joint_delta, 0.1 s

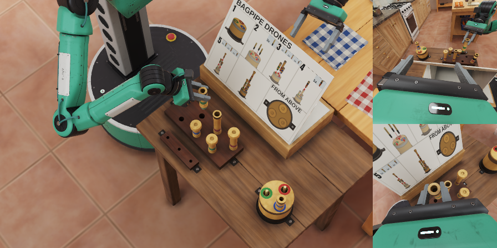R joints 35 39 -24 126 -112 82 -3, 540 -140 228, 40 63 -67, 84 -54 0, 27. L joints 62 32 -27 86 101 -80 126, 692 153 380, 18 -89 -42, -96 -8 -25, 110. Torso joints 568. Camera 1273 -771 1952, -36 27 -89, 68 74 -5

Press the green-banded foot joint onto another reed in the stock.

R565490504450508529518473 L501500500500500500500500
